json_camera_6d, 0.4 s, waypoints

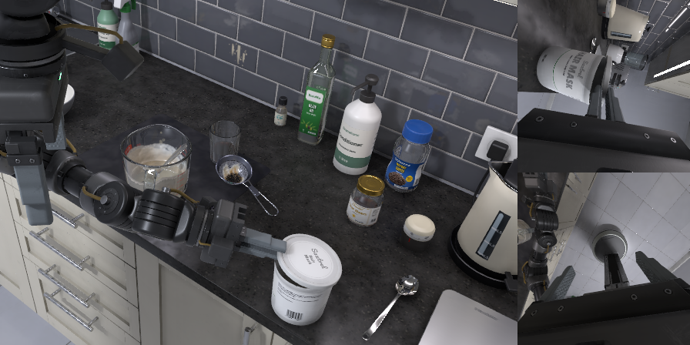R -212 0 525, -10 79 61, 18 61 -77, 110. L 32 131 889, 95 29 12, 30 -75 -59, 8. Camera 1679, 10 -79 -61
{"right": {"position": [-0.212, 0.000, 0.525], "rotation": [0.979, -0.033, 0.202, 0.179, 0.613, -0.770], "gripper": 0.110}, "left": {"position": [0.032, 0.131, 0.889], "rotation": [0.084, -0.598, 0.797, 0.302, -0.747, -0.592], "gripper": 0.008}}

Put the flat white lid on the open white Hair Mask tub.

{"right": {"position": [-0.212, 0.000, 0.525], "rotation": [0.979, -0.033, 0.202, 0.179, 0.613, -0.770], "gripper": 0.110}, "left": {"position": [0.026, 0.130, 0.888], "rotation": [0.084, -0.598, 0.797, 0.302, -0.747, -0.592], "gripper": 0.006}}
